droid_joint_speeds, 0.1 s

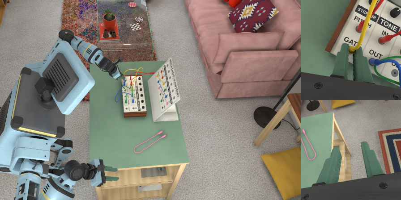R joints 97 95 -31 137 -100 68 43, 459 -377 1067, 81 7 -58, 9 -100 1, 34. L joints 134 76 -110 119 -125 65 -112, 546 419 835, 55 16 -82, 26 -96 -1, 9. Torso joints 312. Base. Camera 458 -878 2350, 14 58 -81, 99 -12 8

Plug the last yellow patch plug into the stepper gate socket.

[0.00, -0.01, 0.00, 0.00, 0.00, 0.01, 0.00, 0.69, -0.01, -0.01, 0.00, -0.05, 0.01, -0.02, -0.03, 1.00, 0.000, 0.000, 0.000, 0.00]
